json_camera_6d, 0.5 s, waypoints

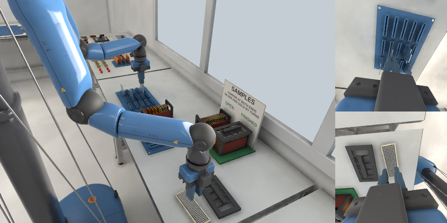R 83 254 709, -2 84 54, -86 27 -44, 20. L -150 -174 1298, -2 84 54, -91 22 -36, 2. Base. Camera 1478, 2 -84 -54
{"right": {"position": [0.083, 0.254, 0.709], "rotation": [0.515, 0.473, -0.715, -0.857, 0.267, -0.441], "gripper": 0.020}, "left": {"position": [-0.150, -0.174, 1.298], "rotation": [0.421, 0.500, -0.757, -0.907, 0.216, -0.362], "gripper": 0.002}, "base": [0.000, 0.000, 0.000]}

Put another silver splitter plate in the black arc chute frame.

{"right": {"position": [0.082, 0.254, 0.708], "rotation": [0.515, 0.473, -0.715, -0.857, 0.268, -0.441], "gripper": 0.020}, "left": {"position": [-0.119, -0.179, 1.205], "rotation": [0.423, 0.497, -0.757, -0.906, 0.215, -0.366], "gripper": 0.000}, "base": [0.000, 0.001, 0.000]}
